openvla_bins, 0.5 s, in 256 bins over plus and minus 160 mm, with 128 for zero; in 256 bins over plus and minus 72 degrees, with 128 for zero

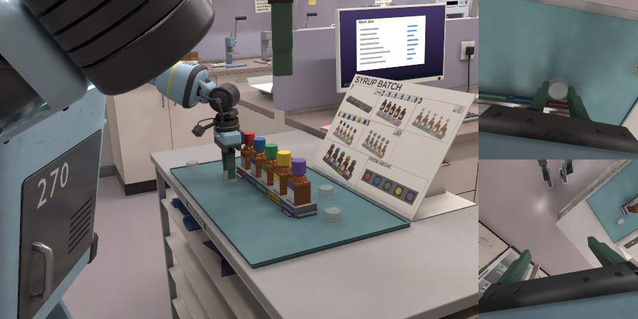R 52 -120 543, 5 95 31, 9 -31 95, 110. L -28 34 1265, 5 95 31, -30 -28 91, 36. Base. Camera 457, -5 -95 -31

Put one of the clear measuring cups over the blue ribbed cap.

128 128 128 128 128 128 255 129 67 106 128 127 128 70 128 128 128
